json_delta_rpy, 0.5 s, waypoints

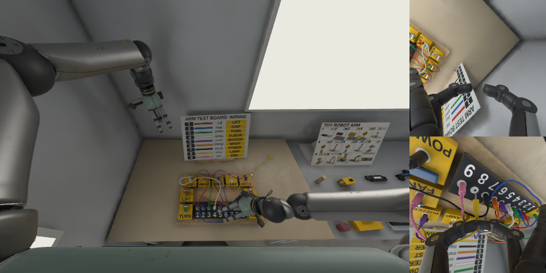R 335 -150 97, 37 36 -86, -62 78 6, 0, tips 0 -9 130, 23 104 128, 0 5 132, -23 103 128. L 658 238 341, 0 -1 -100, 82 57 0, 16, tips 0 18 129, 23 -103 129, 0 -16 131, -23 -103 129. Base. Head 0 49. Camera 133 -1 804, 66 0 -75, 0 -100 0

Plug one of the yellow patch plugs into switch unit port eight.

{"right": {"position": {"x": 3.4, "y": 0.0, "z": -2.2}, "rotation": {"roll": 0.0, "pitch": 0.0, "yaw": 0.1}, "thumb": {"thumb_x": 0.0, "thumb_y": 8.9, "thumb_z": -6.3}, "index": {"index_x": 0.0, "index_y": 0.2, "index_z": -0.2}, "middle": {"middle_x": 0.0, "middle_y": -14.8, "middle_z": -9.9}, "ring": {"ring_x": 0.0, "ring_y": 0.0, "ring_z": 0.3}}, "left": {"position": {"x": 0.0, "y": 0.4, "z": -0.4}, "rotation": {"roll": -0.1, "pitch": 0.0, "yaw": 0.0}, "thumb": {"thumb_x": 0.0, "thumb_y": 0.6, "thumb_z": -0.1}, "index": {"index_x": 0.0, "index_y": 0.2, "index_z": 0.2}, "middle": {"middle_x": 0.0, "middle_y": 0.1, "middle_z": 0.0}, "ring": {"ring_x": 0.0, "ring_y": 0.0, "ring_z": 0.1}}, "head": {"pan": 0.1, "tilt": 0.0}}
